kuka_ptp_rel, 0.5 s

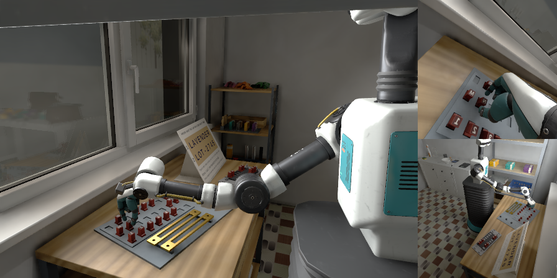R joints 52 -13 49 -28 -65 33, 700 -140 49, 0 0 -100, 93 -36 0, 16, tips 15 24 125, 15 68 126, 7 43 74, -10 41 66, -21 39 59. Torso joints 287. Base. Camera 254 582 544, 22 -94 -25, -97 -23 2

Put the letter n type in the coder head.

PTP_REL {A1 -0.29, A2 0.11, A3 -1.17, A4 -0.27, A5 1.35, A6 0.66}
GRIP(2.4)
SET_thumb({thumb_x -0.5, thumb_y 7.2, thumb_z 0.0})
SET_index({index_x 1.1, index_y -11.4, index_z 0.3})
